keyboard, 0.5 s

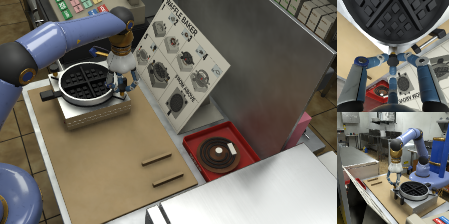R -84 809 824, 0 100 0, 71 0 70, 23, tips 0 -19 145, 17 10 145, -17 10 145. Base. Camera 938, 6 74 67, 100 -8 0

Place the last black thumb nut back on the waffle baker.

> d1 w1 e61 l1 x15 index 1 1 1
